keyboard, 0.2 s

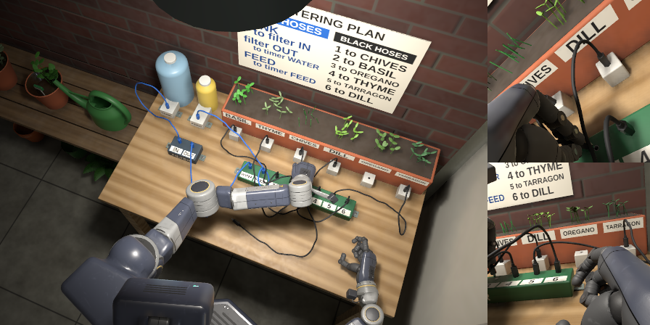R 318 1460 372, -48 52 71, 58 -42 70, 26, tips 16 18 106, 17 75 108, 6 44 74, -10 40 66, -21 39 59. L 187 1435 595, -4 100 8, -30 7 -95, 0, tips 14 -38 125, 24 -47 125, 6 -53 125, -10 -42 60, -21 -41 54. Base. Camera 2372, -1 91 42, 100 2 0

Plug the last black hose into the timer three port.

R> x1 L> d1 r1 s1
